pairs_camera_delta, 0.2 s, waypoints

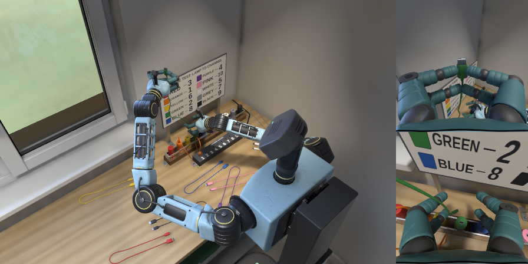R -29 -41 1679, -60 -1 80, 64 -61 47, 50, tips 18 -33 131, 19 33 131, -19 33 131, -19 -33 131. L -120 -228 1293, 28 -68 68, 96 18 -21, 10, tips 19 13 108, 19 -13 108, -19 -6 109, -19 7 109. Base. Camera 1294, -2 -71 -70

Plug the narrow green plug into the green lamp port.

R: position x=+2 y=+3 z=-1 rotation rx=+0.0 ry=-0.1 rz=+0.0 grip=+1 thumb thumb_x=+0 thumb_y=+0 thumb_z=+0 index index_x=+0 index_y=+0 index_z=+0 middle middle_x=+0 middle_y=+0 middle_z=+0 ring ring_x=+0 ring_y=+0 ring_z=+0 | L: position x=+20 y=-39 z=-6 rotation rx=+0.2 ry=-0.2 rz=-0.2 grip=-10 thumb thumb_x=+0 thumb_y=-1 thumb_z=-1 index index_x=+0 index_y=+3 index_z=-2 middle middle_x=+0 middle_y=+5 middle_z=-3 ring ring_x=+0 ring_y=-5 ring_z=-3 | base forward=+0 left=+0 turn_left=+0.0
